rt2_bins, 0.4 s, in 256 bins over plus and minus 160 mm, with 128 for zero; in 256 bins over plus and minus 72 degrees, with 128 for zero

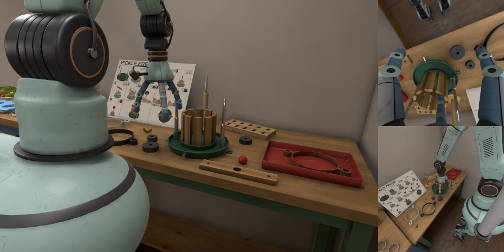R 336 14 156, -3 -6 -100, 76 65 -6, 142, tips 0 -82 147, 71 41 147, -71 41 147. Base. Camera -321 -384 366, 86 39 -32, 42 -91 2

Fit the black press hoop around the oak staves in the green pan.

0 122 205 107 131 127 142 0 128 128 128 128 128 128 128 128 128 128 128 128
